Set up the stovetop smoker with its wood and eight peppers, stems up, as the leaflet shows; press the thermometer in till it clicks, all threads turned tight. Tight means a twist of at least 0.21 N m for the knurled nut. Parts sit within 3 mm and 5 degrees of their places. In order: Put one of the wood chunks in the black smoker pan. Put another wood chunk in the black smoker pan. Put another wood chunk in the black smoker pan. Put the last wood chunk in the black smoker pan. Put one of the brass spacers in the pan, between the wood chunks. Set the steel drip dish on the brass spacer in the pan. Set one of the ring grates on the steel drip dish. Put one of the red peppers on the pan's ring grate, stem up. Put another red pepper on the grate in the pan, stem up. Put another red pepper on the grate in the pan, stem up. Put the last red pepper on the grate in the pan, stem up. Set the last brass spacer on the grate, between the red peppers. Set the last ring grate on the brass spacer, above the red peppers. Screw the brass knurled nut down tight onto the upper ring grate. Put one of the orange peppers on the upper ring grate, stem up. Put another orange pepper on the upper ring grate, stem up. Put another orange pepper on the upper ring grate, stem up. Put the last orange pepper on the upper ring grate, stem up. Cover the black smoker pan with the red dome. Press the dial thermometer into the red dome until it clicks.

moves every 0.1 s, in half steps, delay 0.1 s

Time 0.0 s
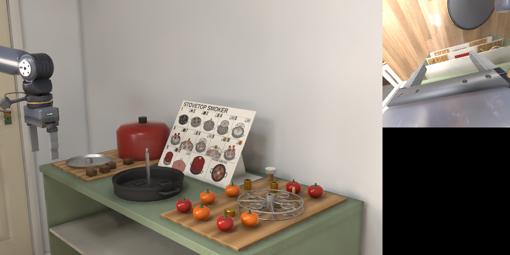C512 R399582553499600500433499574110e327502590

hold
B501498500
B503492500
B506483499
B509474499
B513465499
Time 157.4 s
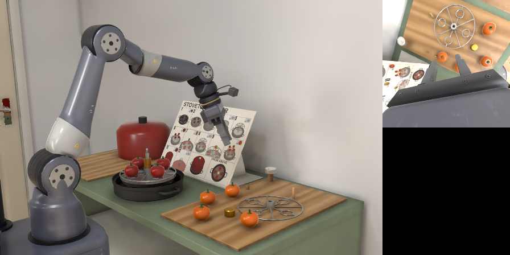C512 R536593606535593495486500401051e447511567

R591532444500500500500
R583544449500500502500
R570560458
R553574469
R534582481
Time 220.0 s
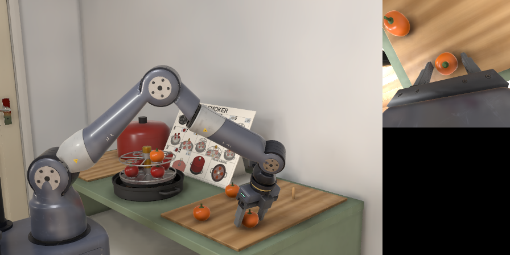C512 R537638562478590536585500553072e481536542

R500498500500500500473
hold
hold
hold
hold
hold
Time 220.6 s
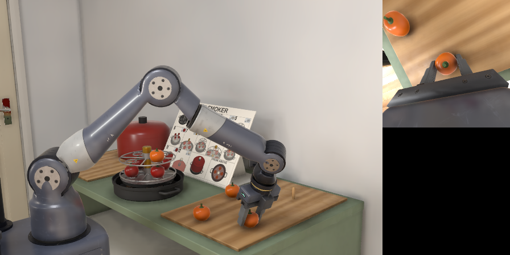C512 R537638562478590536585500553048e481536542

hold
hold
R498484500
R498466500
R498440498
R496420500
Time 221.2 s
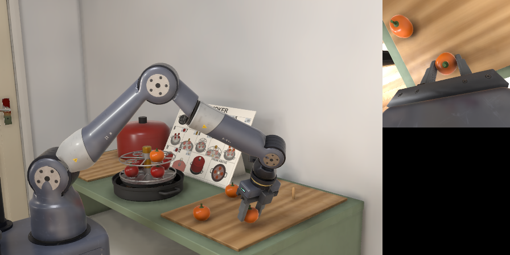C512 R537631562478590536585500553048e478533542

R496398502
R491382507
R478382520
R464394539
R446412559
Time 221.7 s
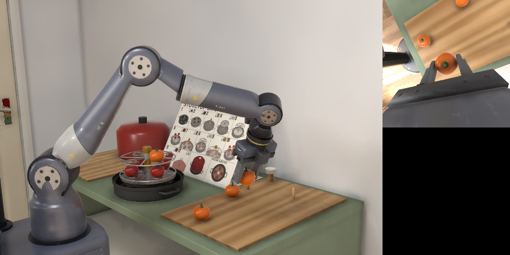C512 R533602566478591536585500552049e466520544

R433432574
R424454583
R422470589
R419484591
R419492591
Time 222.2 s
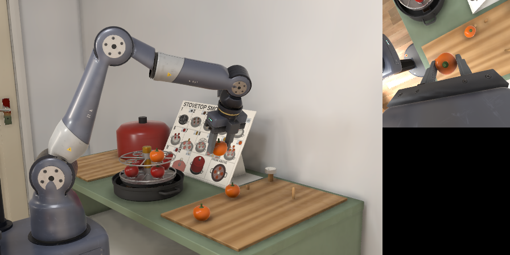C512 R513590589478591536585500553048e448509552

R419496591
R417498595
R419498593
R417498593
R417498593
